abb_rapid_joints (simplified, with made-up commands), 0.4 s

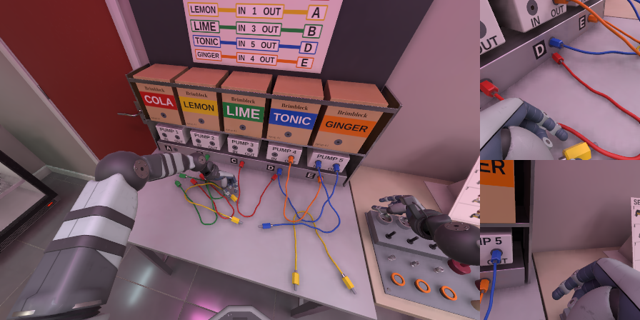R joints 139 112 65 137 75 29 -3, 409 -413 191, 52 37 -77, 57 -82 -1, 17, tips 13 19 105, 13 59 105, 6 36 62, -8 34 56. L joints 102 6 15 62 -29 -36 -10, 551 31 40, -52 -31 -80, -73 64 23, 14, tips 13 -20 104, 13 -58 105, 5 -37 62, -8 -34 55. Torso joints 814. Base. Head 0 45. Camera 136 -1 649, 71 0 -71, 0 -100 0
T_ROB_R: MoveAbsJ [138.8,112.2,65.3,137.3,75.2,29.4,-2.9], v10, fine, tool0;
T_ROB_R: g_MoveTo 16.7;
T_ROB_R: Set_thumb [12.7,18.6,104.6];
T_ROB_R: Set_index [13.2,59.5,105.1];
T_ROB_R: Set_middle [5.6,36.5,62.3];
T_ROB_R: Set_ring [-8.2,33.6,55.8];
T_ROB_L: MoveAbsJ [101.8,6.0,15.2,62.0,-29.1,-36.5,-9.8], v10, fine, tool0;
T_ROB_L: g_MoveTo 14.5;
T_ROB_L: Set_thumb [12.6,-20.5,104.2];
T_ROB_L: Set_index [12.7,-58.3,104.8];
T_ROB_L: Set_middle [4.8,-36.8,62.3];
T_ROB_L: Set_ring [-8.4,-34.0,55.4];
Set_torso [813.8];
Set_base [0.0,0.0,0.0];
Set_head [0.1,45.0];

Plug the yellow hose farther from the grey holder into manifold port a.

T_ROB_R: Set_thumb [12.6,18.8,104.6];
T_ROB_R: Set_index [13.1,59.3,105.1];
T_ROB_R: Set_middle [5.6,36.2,61.8];
T_ROB_R: Set_ring [-8.2,33.6,55.7];
T_ROB_L: MoveAbsJ [101.5,5.9,15.2,61.8,-29.1,-36.4,-9.9], v10, fine, tool0;
T_ROB_L: g_MoveTo 16.4;
T_ROB_L: Set_thumb [12.7,-19.0,104.2];
T_ROB_L: Set_index [12.3,-59.5,104.8];
T_ROB_L: Set_middle [4.7,-36.7,62.3];
T_ROB_L: Set_ring [-8.5,-34.0,54.8];
Set_base [0.0,-0.1,0.0];
